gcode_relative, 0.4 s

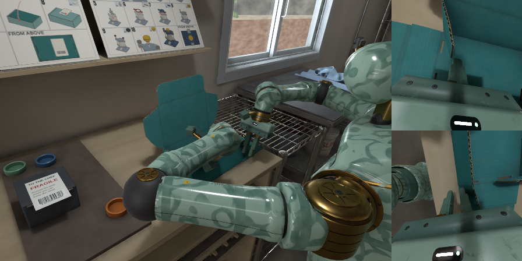R 466 -41 46, -1 30 -95, 100 10 2, 16. L 545 164 20, 59 2 -81, 3 -100 -1, 0. Base. Camera 56 618 521, 64 -61 -47, -67 -74 5

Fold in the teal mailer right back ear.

T1 G91 G1 X-5.3 Y5.2 Z0.3 A0.0 B-1.5 C3.4 S16.4
